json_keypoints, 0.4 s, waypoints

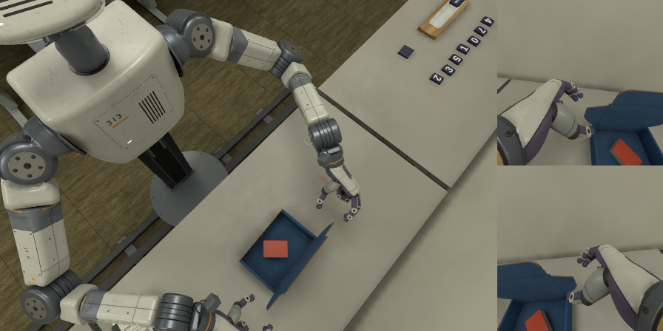R 637 -127 208, 20 68 -71, 96 -28 0, 64, tips 15 7 124, 24 86 125, 6 86 125, -10 40 66, -21 39 59. L 608 212 207, 26 -64 -73, -93 -35 -2, 65, tips 15 -7 125, 24 -86 126, 7 -87 126, -10 -41 66, -21 -39 59. Base. Camera 550 -53 1013, -24 23 -94, 72 70 -2
{"right": {"points": [612.8, -208.7, 292.5, 596.9, -115.4, 207.7, 677.4, -139.2, 208.0], "thumb": [15.0, 7.3, 124.4], "index": [23.8, 86.2, 125.0], "middle": [6.1, 86.2, 125.1], "ring": [-10.0, 40.1, 65.7], "little": [-21.2, 39.4, 59.0]}, "left": {"points": [577.8, 288.8, 294.3, 568.9, 197.3, 206.3, 648.0, 227.2, 207.8], "thumb": [14.7, -6.9, 124.8], "index": [23.5, -86.3, 125.5], "middle": [6.6, -86.6, 125.9], "ring": [-9.6, -40.5, 65.6], "little": [-21.4, -38.8, 59.3]}, "base": [0.0, 0.0, 0.000]}

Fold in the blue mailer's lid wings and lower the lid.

{"right": {"points": [612.8, -208.8, 292.6, 596.7, -115.4, 207.8, 677.6, -139.3, 208.1], "thumb": [15.4, 6.6, 124.3], "middle": [6.2, 85.8, 125.0], "ring": [-10.0, 40.2, 65.2], "little": [-20.9, 39.4, 59.1]}, "left": {"points": [582.9, 289.9, 292.6, 577.5, 195.4, 207.5, 655.2, 228.8, 207.5], "thumb": [14.8, -7.0, 124.8], "index": [23.5, -86.2, 125.5], "middle": [6.5, -86.5, 125.9], "ring": [-9.6, -40.4, 64.8], "little": [-21.2, -38.7, 59.3]}, "base": [0.1, 0.2, 0.000]}
